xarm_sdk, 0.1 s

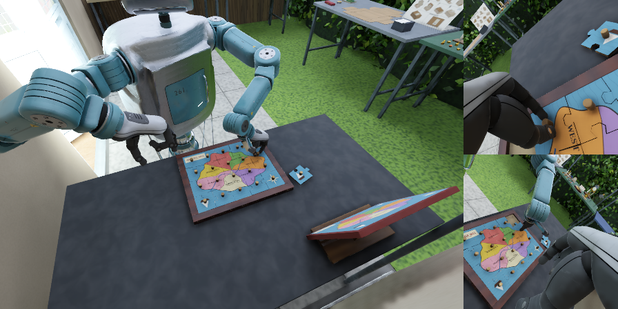R 443 -321 309, 0 0 -100, 27 96 0, 40, tips 16 9 124, 15 84 126, 6 44 74. L 485 47 39, -1 -1 -100, -18 -98 1, 3, tips 15 -35 125, 16 -62 125, 7 -44 68. Base. Camera 796 -450 677, -45 49 -75, 74 67 -1
right.set_servo_cartesian([443.5, -320.5, 309.3, 179.7, 0.1, 164.6])
right.set_gripper_position(355)
right.move_thumb(15.6, 9.1, 124.4)
right.move_index(15.4, 84.5, 125.6)
right.move_middle(6.5, 43.8, 73.9)
left.set_servo_cartesian([484.9, 46.7, 39.2, 179.4, 0.6, -10.4])
left.set_gripper_position(27)
left.move_thumb(15.4, -35.0, 124.6)
left.move_index(15.6, -62.2, 125.3)
left.move_middle(6.5, -43.8, 67.8)
base.move(0.0, 0.0, 0.0)

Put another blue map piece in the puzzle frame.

right.set_servo_cartesian([443.7, -320.6, 309.3, 179.7, 0.1, 164.6])
right.set_gripper_position(358)
right.move_thumb(15.5, 9.2, 124.4)
right.move_index(15.4, 84.6, 125.6)
right.move_middle(5.7, 43.2, 73.6)
left.set_servo_cartesian([487.8, 47.4, 48.2, 179.4, 0.6, -10.9])
left.set_gripper_position(108)
left.move_thumb(15.4, -26.0, 124.6)
left.move_index(15.6, -69.2, 125.3)
left.move_middle(6.5, -43.8, 69.8)
base.move(0.2, 0.1, 0.0)
